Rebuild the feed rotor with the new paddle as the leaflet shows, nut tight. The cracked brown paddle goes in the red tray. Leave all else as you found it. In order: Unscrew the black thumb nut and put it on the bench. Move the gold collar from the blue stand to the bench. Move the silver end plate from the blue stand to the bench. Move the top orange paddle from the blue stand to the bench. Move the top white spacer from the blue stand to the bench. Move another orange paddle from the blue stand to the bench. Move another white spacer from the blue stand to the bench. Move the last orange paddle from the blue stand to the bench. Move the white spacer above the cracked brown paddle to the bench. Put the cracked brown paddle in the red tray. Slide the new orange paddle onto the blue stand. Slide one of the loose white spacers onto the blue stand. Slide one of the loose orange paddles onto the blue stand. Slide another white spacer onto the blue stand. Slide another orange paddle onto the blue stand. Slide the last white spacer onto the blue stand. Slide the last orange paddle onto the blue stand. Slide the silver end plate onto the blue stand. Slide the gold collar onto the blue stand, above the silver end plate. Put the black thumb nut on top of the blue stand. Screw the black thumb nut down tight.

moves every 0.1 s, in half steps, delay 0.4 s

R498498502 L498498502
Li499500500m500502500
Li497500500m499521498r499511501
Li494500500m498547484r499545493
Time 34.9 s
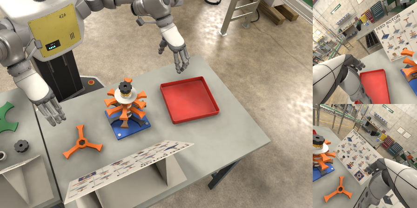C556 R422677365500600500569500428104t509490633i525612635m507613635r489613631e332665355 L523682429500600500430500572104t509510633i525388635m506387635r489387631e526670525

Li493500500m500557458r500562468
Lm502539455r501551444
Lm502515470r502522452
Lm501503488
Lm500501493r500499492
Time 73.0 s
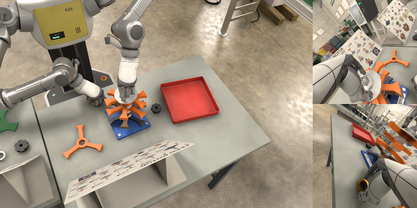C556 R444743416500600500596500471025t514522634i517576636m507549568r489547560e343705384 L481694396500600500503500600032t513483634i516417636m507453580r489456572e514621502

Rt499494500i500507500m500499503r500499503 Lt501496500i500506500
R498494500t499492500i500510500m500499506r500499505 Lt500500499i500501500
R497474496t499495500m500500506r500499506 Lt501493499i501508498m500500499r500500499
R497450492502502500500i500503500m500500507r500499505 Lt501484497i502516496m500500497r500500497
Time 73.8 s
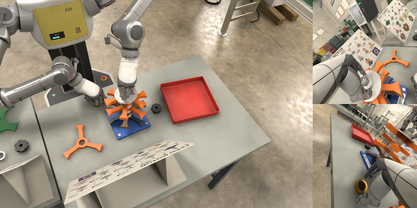C556 R443736415500600501595500470038t513514634i517588636m507548576r489545568e342701383 L481694396500600500503500600024t514479634i517424635m507453578r489456569e514621502

R497394496516528486500 L498432502t501479496m500500497r500499497
R501398496516530486500e506466497 L501424506t501479496m500500497r500499497
R513410490518530487500 L516438524500504500500t501479495m500500497r500499497
R524424484518528487500 L535462545500512500500t501478495m500500497r500499497e519504546
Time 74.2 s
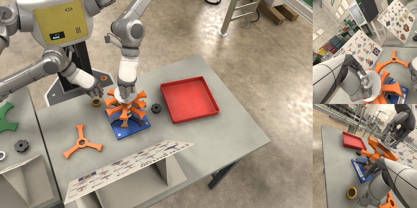C556 R443717414508599508591496458038t513514634i517588636m507547580r489543571e341691382 L481689396499600500503500600023t514478634i516424635m507453574r489456566e514620503

R539438474518528485500 L554490563500516500500t501478495m500500497e535518562
R550454467516530486500 L561514576500520500500t501478495m500499498r500499498e544534570
R562472457516530486500 L562534578502522500500t501478495m500499498r500499499
R571486449516530486500 L559544576502522500500t501478495m500499499
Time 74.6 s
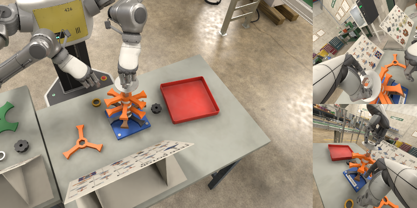C556 R447695411523595520577495436038t513514634i517588636m507547580r489543571e344683382 L486677403500600500509500600024t514478634i516425635m507453570r489455562e515618511

R579498442516530484500 L557552573502522500500t501478495m500499499
R581506446514528484500 L557556571500522500500t501478495
R572522463510522488500 L554558569502520500500t501478495e522542555
R558536484507516491500 L552558569502520500500t501478495e516538552
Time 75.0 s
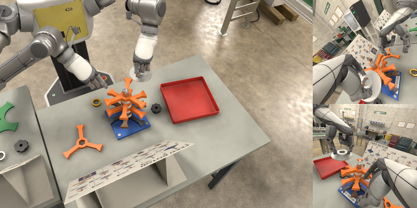C556 R460690403535590525562497422038t513514634i517588636m507547580r489543571e352682382 L498683417500600500523500597024t514478634i516425635m507452568r489454560e525627528

R540540498 L550560566502522500500t501478495e515538546
R525538508 L550562566502522500500t501478495e512538543
R511524508 L550560566502520500500t501478495e508534539
L550562566500520500500t501478495e505532538
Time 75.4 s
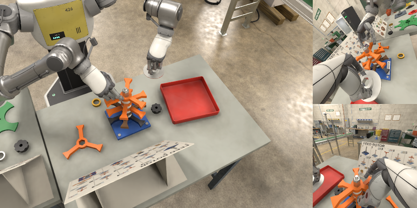C556 R477695394547584527548501412037t513514634i517588636m507547580r489543571e362686384 L512698434500600499540501592024t514478634i516425635m507451567r489454560e530637542

L550560566500520500500t500478495
L552560565502520498500t500478495
L552560565502522498500t500478495
L550562564502522500500t500478495
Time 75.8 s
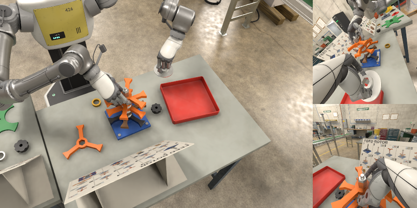C556 R480699395548584526548500412037t513514634i517588636m507547580r489543571e365689384 L522710446499600499552501585024t514478634i516425635m507451567r489454560e532645553

L550562564502520500500t500478495
L547562560502518500500t500478495
L532562542502514500500t500478495
L515558522500508498500t500478495
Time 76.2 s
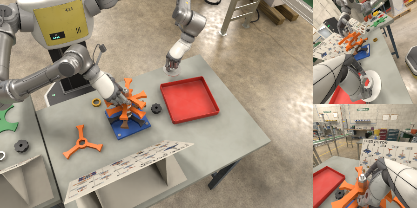C556 R480699395548584526548500412037t513514634i517588636m507547580r489543571e365689384 L535726462499600500566501575024t514478634i516425635m507451567r489454560e532651559

L505544509t500478495e507502479
L501526504t500478495
L496510501t500478495
Lt500478495
